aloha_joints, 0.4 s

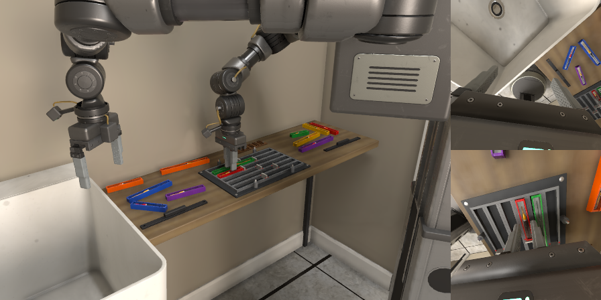R joints 67 36 -108 89 -58 -18 -96, 463 -286 40, 1 0 -100, 83 -55 0, 21. L joints 92 15 -112 71 -70 9 147, 609 177 225, 0 0 -100, 0 -100 0, 110. Torso joints 845. Base. Camera 99 782 597, 31 -86 -41, -94 -33 -2
[1.603, 0.260, -1.961, 1.232, -1.219, 0.154, 2.565, 1.00, 1.169, 0.633, -1.884, 1.561, -1.004, -0.319, -1.669, 0.19, 0.845, 0.000, 0.000, 0.000]

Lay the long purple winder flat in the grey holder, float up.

[1.603, 0.261, -1.961, 1.234, -1.219, 0.153, 2.565, 1.00, 1.164, 0.846, -1.900, 1.732, -0.968, -0.364, -1.736, 0.22, 0.845, 0.000, 0.000, 0.000]
